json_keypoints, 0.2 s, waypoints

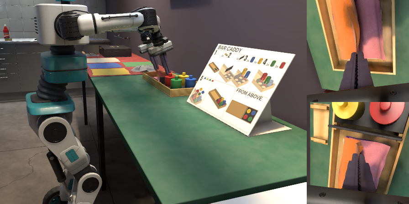R 605 -30 81, 34 -4 -94, -93 11 -35, 2. L 624 158 78, 34 -5 -94, -93 11 -34, 2. Base. Camera -149 -1368 361, 42 86 -29, 90 -44 1
{"right": {"points": [563.9, -25.0, 193.9, 615.5, -31.5, 85.2, 595.0, -29.1, 77.6]}, "left": {"points": [583.0, 163.3, 190.6, 613.1, 158.9, 74.0, 634.1, 156.4, 81.7]}, "base": [0.0, 0.0, 0.000]}

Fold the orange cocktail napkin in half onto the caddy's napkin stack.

{"right": {"points": [553.1, -24.3, 185.9, 604.2, -30.2, 77.0, 585.6, -27.9, 70.0]}, "left": {"points": [572.8, 164.5, 183.0, 602.4, 160.4, 66.1, 625.2, 157.7, 74.5]}}
